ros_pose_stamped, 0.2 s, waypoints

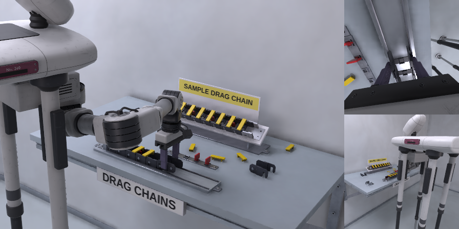R 528 -189 889, 0 -1 -100, -98 -21 0, 53. Base. Camera -524 -1319 1674, 63 68 -37, 74 -67 4
pose: {position: {x: 0.5277, y: -0.1889, z: 0.8893}, orientation: {x: 0.777, y: -0.629, z: 0.004, w: 0.004}}
gripper: {position: 0.0533}
base: {forward: 0.0000, left: 0.0000, turn_left: 0.000}

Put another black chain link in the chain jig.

pose: {position: {x: 0.5274, y: -0.1898, z: 0.8823}, orientation: {x: 0.777, y: -0.630, z: 0.006, w: 0.004}}
gripper: {position: 0.0423}
